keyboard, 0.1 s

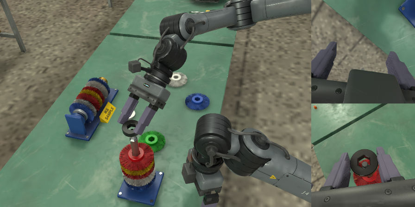R -99 564 542, -52 60 -60, -75 0 66, 48. L 60 661 391, -12 99 -3, -23 0 97, 94. Base. Camera 850, -4 67 74, 100 6 0

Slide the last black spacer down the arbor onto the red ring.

R> f9 x11
